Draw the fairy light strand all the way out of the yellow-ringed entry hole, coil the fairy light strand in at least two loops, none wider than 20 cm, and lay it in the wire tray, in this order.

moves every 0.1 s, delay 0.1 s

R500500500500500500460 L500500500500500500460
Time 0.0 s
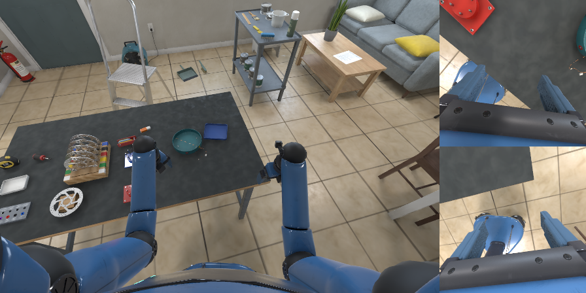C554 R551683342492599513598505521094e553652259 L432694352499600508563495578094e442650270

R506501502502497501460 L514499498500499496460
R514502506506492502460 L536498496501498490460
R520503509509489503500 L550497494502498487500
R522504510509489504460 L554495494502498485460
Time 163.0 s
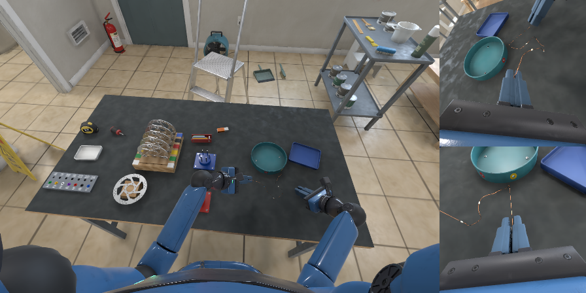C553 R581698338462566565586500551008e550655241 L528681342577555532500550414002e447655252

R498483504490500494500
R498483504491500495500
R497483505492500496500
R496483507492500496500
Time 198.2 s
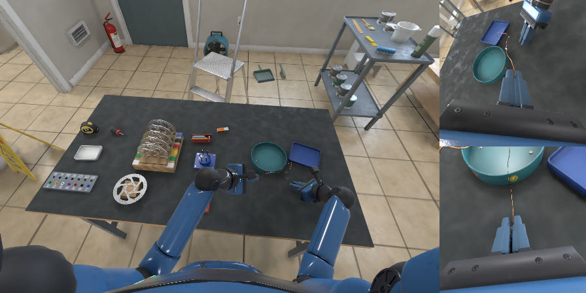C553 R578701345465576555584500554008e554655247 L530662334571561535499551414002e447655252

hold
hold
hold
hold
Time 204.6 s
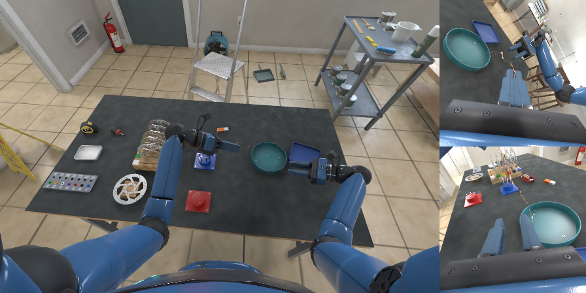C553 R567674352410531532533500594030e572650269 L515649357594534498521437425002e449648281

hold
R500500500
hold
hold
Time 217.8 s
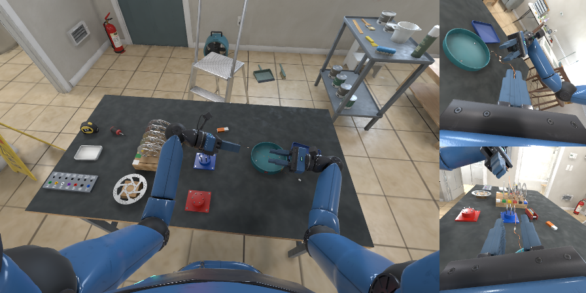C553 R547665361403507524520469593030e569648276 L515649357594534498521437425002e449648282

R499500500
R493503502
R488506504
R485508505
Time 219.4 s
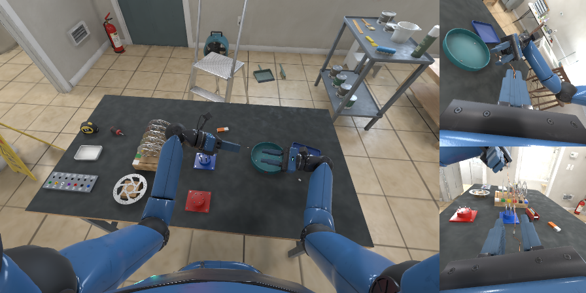C553 R540669363403507524520469593030e567648278 L515649357594534498521437425002e449648282

R500500500
hold
hold
hold
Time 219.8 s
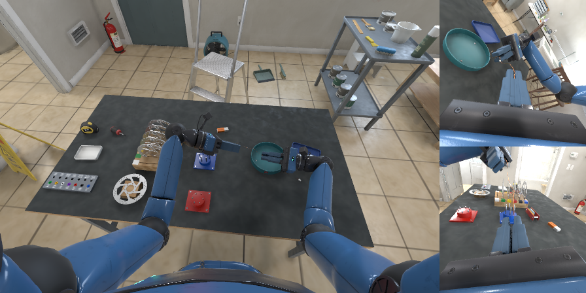C553 R540669363403507524520469593003e567648277 L515649357594534498521437425002e449648282

hold
hold
hold
hold
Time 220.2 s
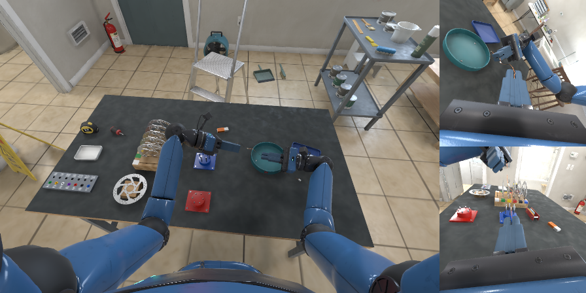C553 R540669363403507524520469593002e567648278 L515649357594534498521437425002e449648282

hold
hold
hold
hold
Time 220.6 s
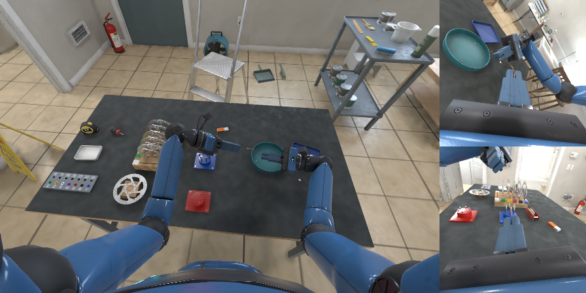C553 R540669363403507524520469593002e567648278 L515649357594534498521437425002e449648282

hold
hold
hold
hold
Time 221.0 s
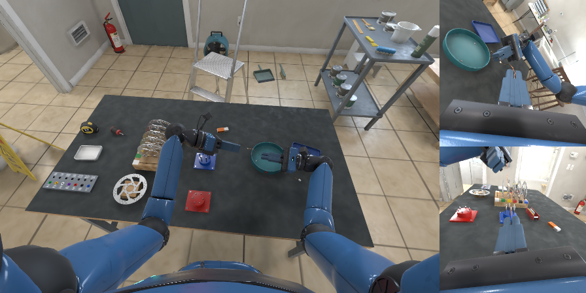C553 R540669363403507524520469593002e567648278 L515649357594534498521437425002e449648282

hold
hold
hold
hold
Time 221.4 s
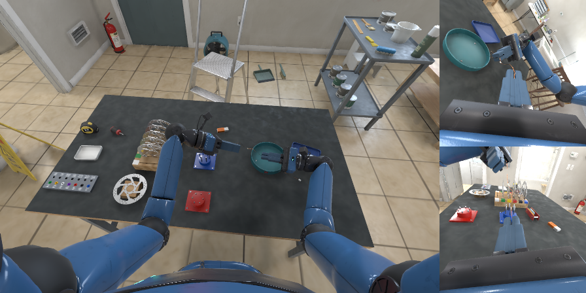C553 R540669363403507524520469593002e567648278 L515649357594534498521437425002e449648282

hold
hold
hold
hold
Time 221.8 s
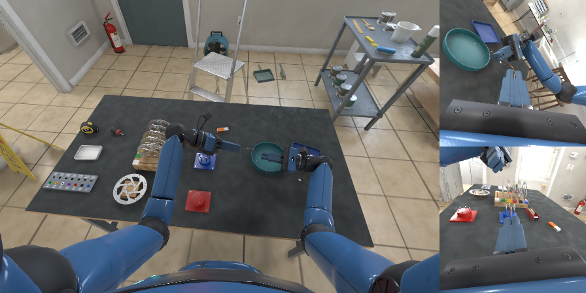C553 R540669363403507524520469593002e567648278 L515649357594534498521437425002e449648282

hold
hold
hold
hold
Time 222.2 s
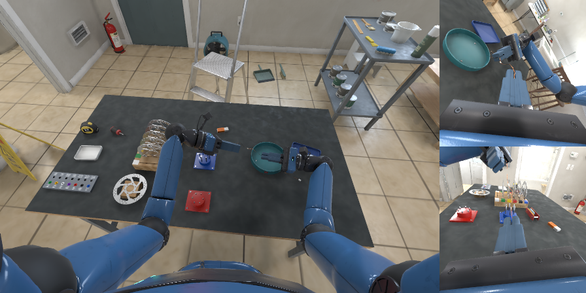C553 R540669363403507524520469593002e567648278 L515649357594534498521437425002e449648282

hold
hold
hold
hold
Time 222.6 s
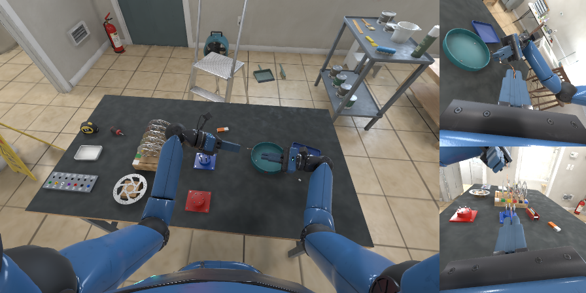C553 R540669363403507524520469593002e567648278 L515649357594534498521437425002e449648282

hold
hold
hold
hold
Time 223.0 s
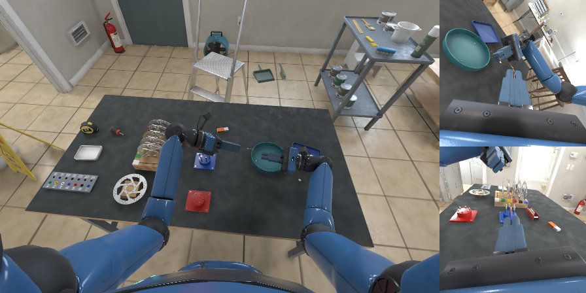C553 R540669363403507524520469593002e567648278 L515649357594534498521437425002e449648282

hold
hold
hold
hold
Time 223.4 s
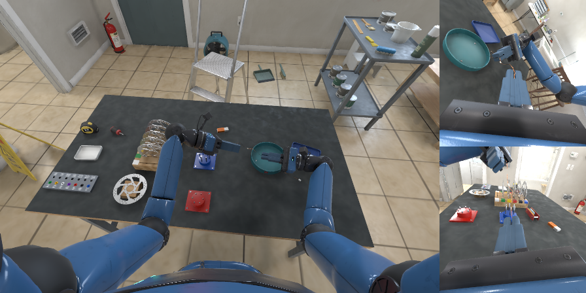C553 R540669363403507524520469593002e567648278 L515649357594534498521437425002e449648282

hold
hold
hold
hold
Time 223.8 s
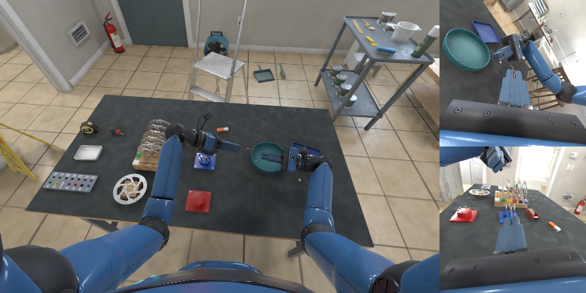C553 R540669363403507524520469593002e567648278 L515649357594534498521437425002e449648282

hold
hold
hold
hold
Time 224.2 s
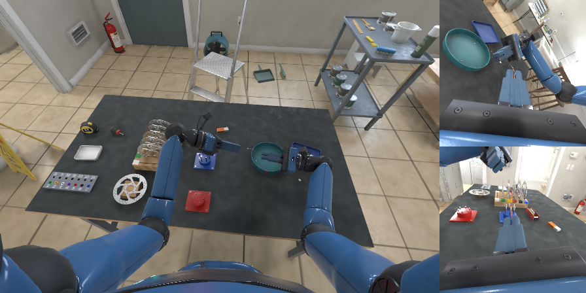C553 R540669363403507524520469593002e567648278 L515649357594534498521437425002e449648282

hold
hold
hold
hold
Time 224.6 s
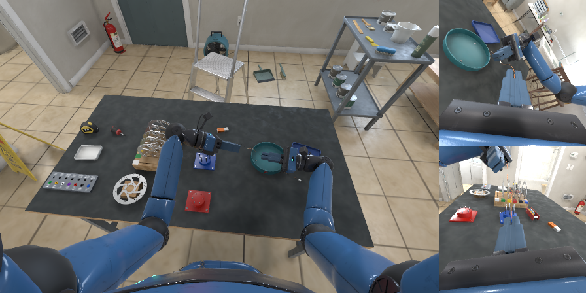C553 R540669363403507524520469593002e567648278 L515649357594534498521437425002e449648282

hold
hold
hold
hold
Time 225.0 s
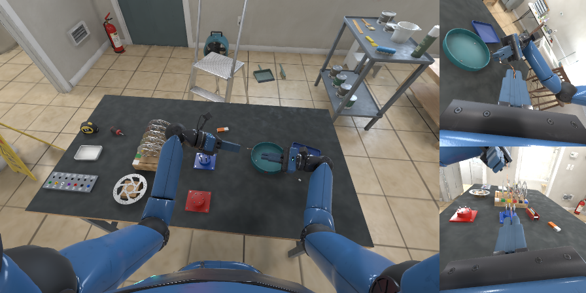C553 R540669363403507524520469593002e567648278 L515649357594534498521437425002e449648282

hold
hold
hold
hold
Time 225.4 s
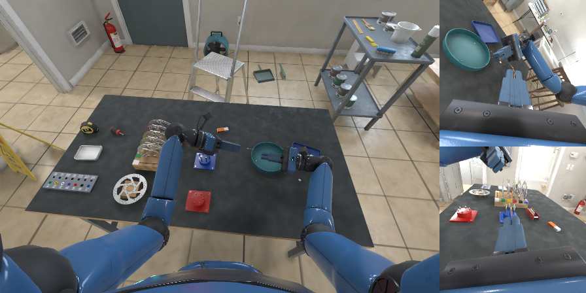C553 R540669363403507524520469593002e567648278 L515649357594534498521437425002e449648282

R506501501497500501500 L512501486500501501500
R511502503494501502500 L524503471500502502500
R512502504493501503500 L528506466501503502500
R511501503494501503500 L528508468
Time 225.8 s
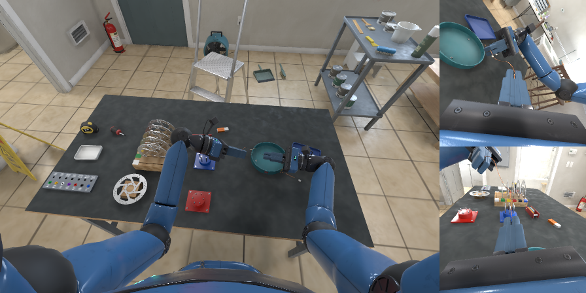C554 R547669361404506526524475594002e570646276 L525649347593536494519438424002e452649276

R510502502494501502500 L529510470501502501500
R508502503495501501500 L529513471500502501500
R507501503495501502500 L530515474500502501500
R508502503495501502500 L531517476501502501500
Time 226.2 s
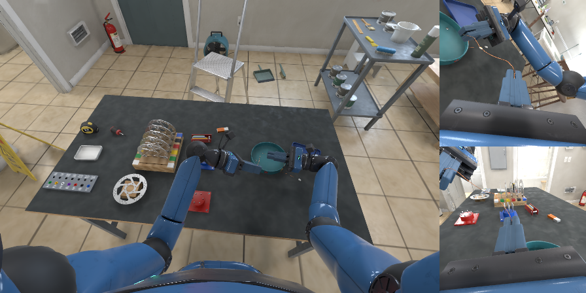C553 R547671365403505525524483596002e570645282 L533654338593537494519439423002e452653269

R509502503495501502500 L532518479501502501500
R509502503495501502500 L532521481
R509502502494501502500 L532522484501502501500
R509502502494501502500 L532520488501502501500
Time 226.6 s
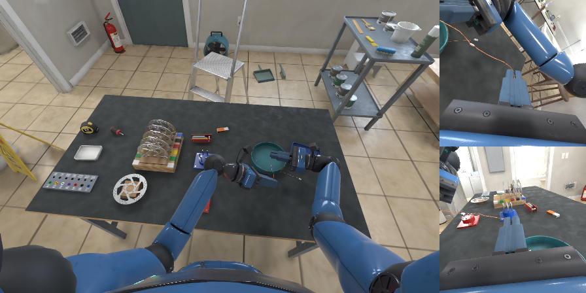C553 R551672367403503526526493596002e573643284 L549664328592539491518440422002e454653265

R508503499495501501500 L533503492501502501500
R506505494497501501500 L533485496
R502505490 L528472503
R500505488499500500500 L522466510
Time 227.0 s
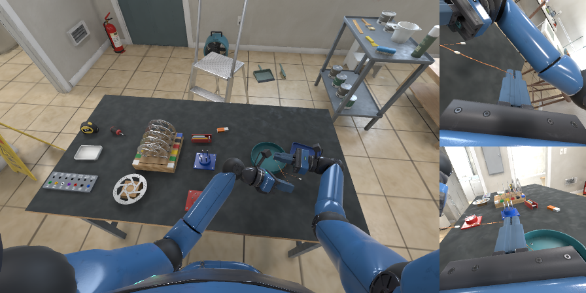C553 R554673365404503526526499596002e575643284 L563663325591540490517441421002e460652268

R499505487 L519466518
R498506486 L518469524
R498507484 L516476532
R499507483 L513482537500500500500
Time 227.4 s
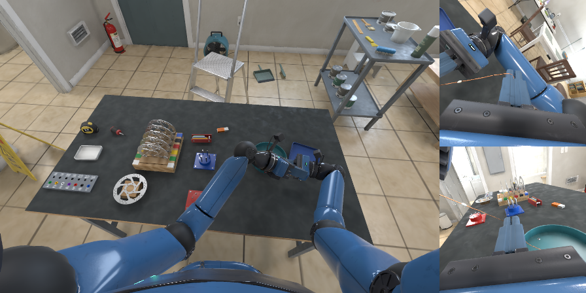C553 R554675359404503526526500597002e573645280 L572650334591540490517441421002e469647278

R498506483 L510490541
R498505483 L506497542
R498505483 L502505541
R497504482 L498512539
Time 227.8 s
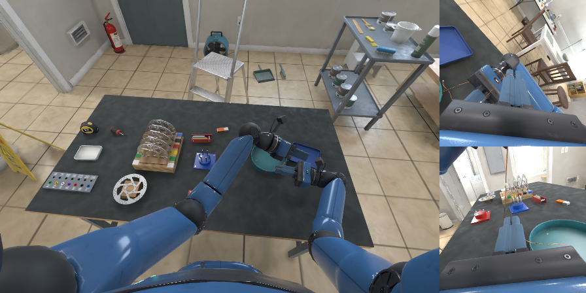C553 R555677352404503527527500596002e571649273 L575649351591541489517441421002e476638291

R496504481 L494518535
R496504480 L491523530
R496504479 L488528523
R498501482 L486533513
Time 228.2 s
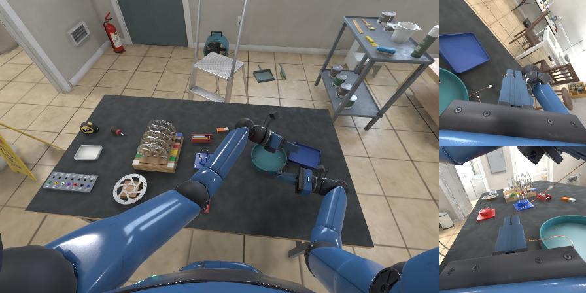C553 R554679344404503527527500596002e568651267 L572659364591540489517441421002e478629301

R499500489 L490521506
L496506502
hold
hold
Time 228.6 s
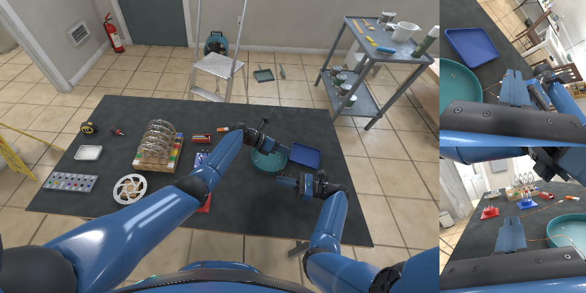C554 R557678338404503528528500596002e567652260 L573666363591540488516441421002e479627303

L500500500
hold
hold
R500500499
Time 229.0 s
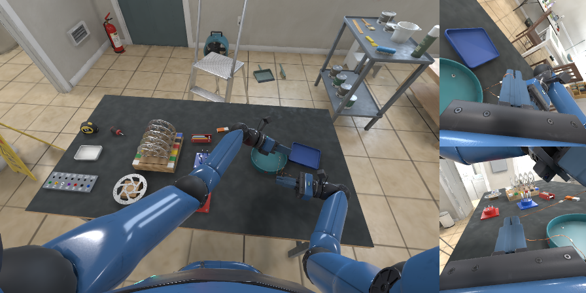C553 R554679341404503526527500596002e566652263 L569667366591540490517441421002e477627304

hold
hold
hold
hold
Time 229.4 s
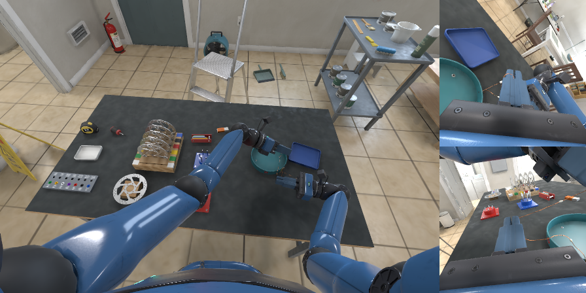C553 R554679340404503527527500596002e566652263 L569667366591540490517441421002e477627304

hold
hold
hold
hold
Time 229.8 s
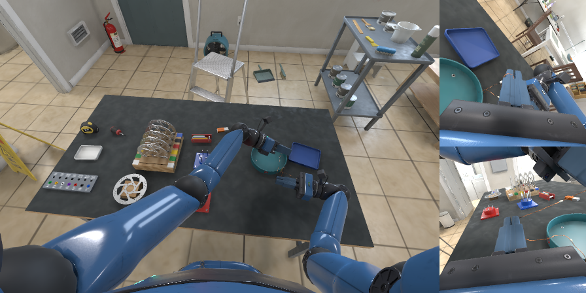C553 R554679340404503527527500596002e566652263 L569667366591540490517441421002e477627304

hold
hold
hold
hold
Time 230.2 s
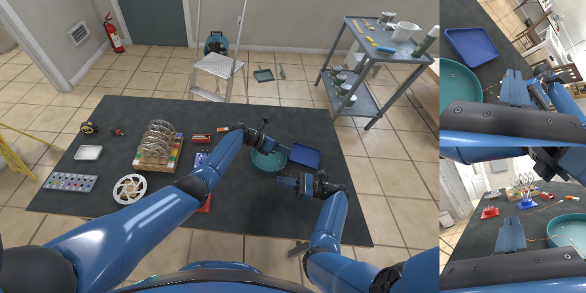C553 R554679340404503527527500596002e566652263 L569667366591540490517441421002e477627304

hold
hold
hold
hold
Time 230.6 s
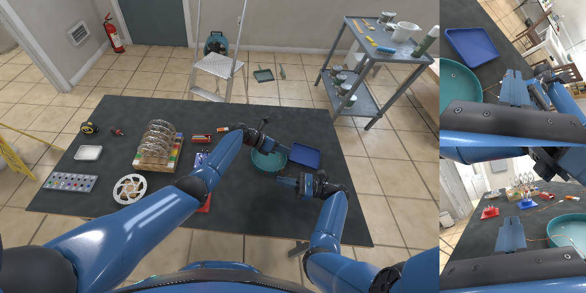C553 R554679340404503527527500596002e566652263 L569667366591540490517441421002e477627304

hold
hold
hold
hold
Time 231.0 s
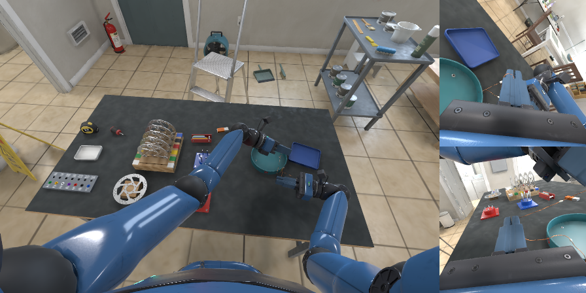C553 R554679340404503527527500596002e566652263 L569667366591540490517441421002e477627304

hold
hold
hold
hold
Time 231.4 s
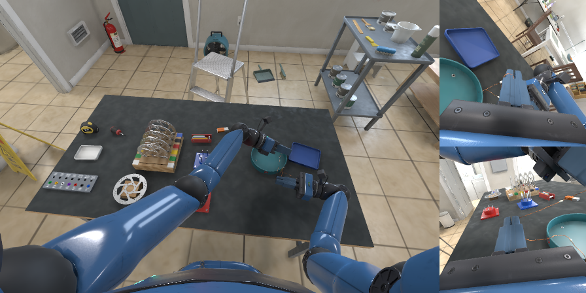C553 R554679340404503527527500596002e566652263 L569667366591540490517441421002e477627304

hold
hold
hold
hold
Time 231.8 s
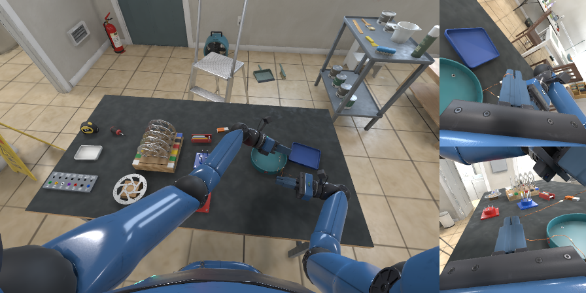C553 R554679340404503527527500596002e566652263 L569667366591540490517441421002e477627304

hold
hold
hold
hold
